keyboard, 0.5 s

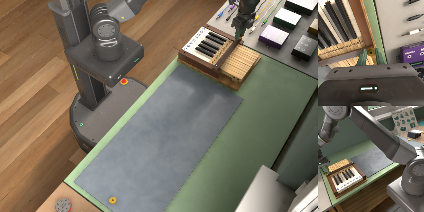R 375 1160 1188, 0 100 0, 74 0 67, 25. Base. Camera 1258, -1 83 56, 100 1 0

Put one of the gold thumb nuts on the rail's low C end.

> f5 x25
